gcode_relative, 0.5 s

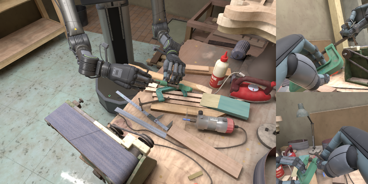R 726 102 951, -19 77 -61, 78 50 38, 0, tips 16 52 146, 20 62 150, 4 73 149, -15 60 144, -33 68 129. L 687 200 858, 73 -43 -54, -65 -17 -74, 20, tips 17 -37 148, 25 -75 148, 5 -75 149, -15 -74 145, -33 -73 129. Camera 1290 10 1495, -66 5 -75, 16 99 -7

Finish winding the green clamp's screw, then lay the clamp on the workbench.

T1 G91 G1 X8.3 Y1.4 Z3.4 A-1.2 B37.6 C-18.9 S0.0
T1 M100 (thumb) -0.3 1.1 -1.0
T1 M100 (index) 0.2 1.1 0.3
T2 G91 G1 X0.0 Y0.0 Z0.0 A0.0 B0.0 C0.0 S4.9
